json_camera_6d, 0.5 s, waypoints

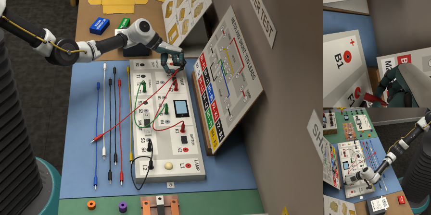R 60 -132 1684, 25 96 16, 92 -28 27, 1, tips 17 35 106, 20 55 109, 6 45 63, -10 43 56, -22 42 51. Base. Camera 1131, 3 -72 -69
{"arm": {"position": [0.060, -0.132, 1.684], "rotation": [-0.305, -0.079, 0.949, 0.919, -0.285, 0.272], "gripper": 0.001, "thumb": [0.017, 0.035, 0.106], "index": [0.020, 0.055, 0.109], "middle": [0.006, 0.045, 0.063], "ring": [-0.010, 0.043, 0.056], "little": [-0.022, 0.042, 0.051]}, "base": [0.000, 0.000, 0.000]}

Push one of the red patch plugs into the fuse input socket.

{"arm": {"position": [0.053, -0.144, 1.694], "rotation": [-0.283, 0.001, 0.959, 0.910, -0.316, 0.268], "gripper": 0.000, "thumb": [0.020, 0.050, 0.098], "index": [0.022, 0.041, 0.099], "middle": [0.006, 0.045, 0.063], "ring": [-0.010, 0.044, 0.055], "little": [-0.022, 0.042, 0.051]}, "base": [0.000, 0.000, 0.000]}
